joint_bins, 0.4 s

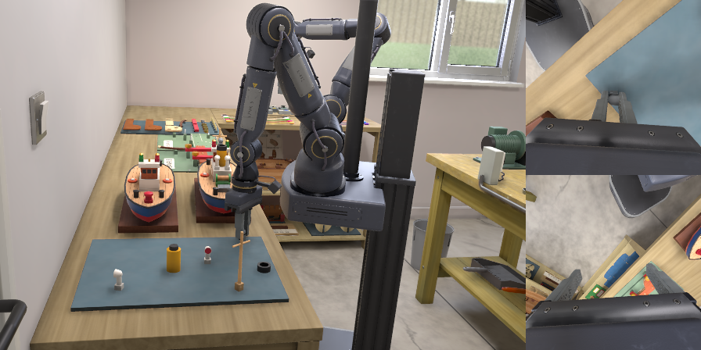R joints -9 -23 -28 108 -30 86 8, 227 -420 324, 0 1 -100, 43 90 1, 110. L joints 13 25 -26 140 -44 8 -14, 240 330 29, 0 0 -100, 36 93 0, 17. Torso joints 553. Base. Camera 4 1571 563, 15 -95 -28, -98 -17 6

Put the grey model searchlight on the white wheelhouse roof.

128 128 128 128 128 128 128 255 135 80 163 120 160 189 108 1 128 128 128 128
